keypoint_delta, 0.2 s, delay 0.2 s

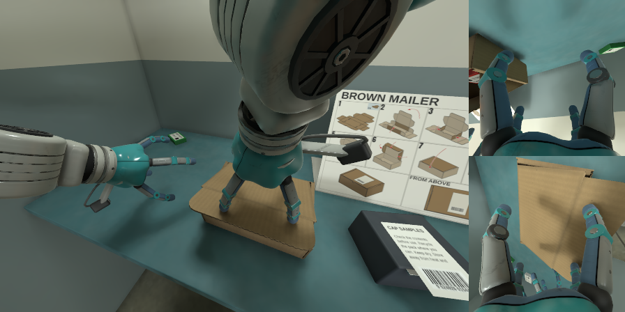R 44 182 194, 8 90 42, -82 30 -49, 126, tips 0 -73 123, 73 0 123, 0 73 123, -73 0 123. L -158 233 290, 41 60 69, -90 40 19, 126, tips 0 69 123, 69 0 123, 0 -71 122, -69 0 123. Base. Head 21 35. Camera 1141, 0 57 82, 100 0 0

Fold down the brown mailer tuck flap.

R499525491499501500500499497t500500500i500500500m500499501r500500500 L538489600502497498477597398t500500500i499500500m500502500r500500501 B500500500 E500500
